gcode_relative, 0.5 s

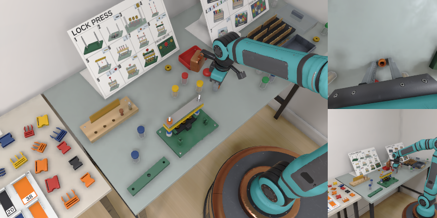R 450 -206 14, 0 0 -100, 0 100 0, 34. Camera 304 525 949, 26 -47 -84, -88 -48 0

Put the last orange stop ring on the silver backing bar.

G91 G1 X0.2 Y0.6 Z3.9 A0.0 B0.0 C0.0 S0.0
